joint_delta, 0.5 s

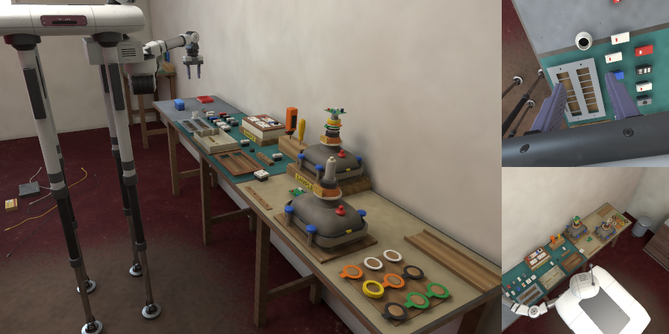R joints -82 100 85 61 84 99 111, 642 502 1042, 0 -1 -100, 100 0 0, 49. Torso joints 662. Base. Camera -54 -1572 1470, 42 80 -43, 89 -46 2

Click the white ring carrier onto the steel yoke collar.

R487402561531557398492500 B500500500
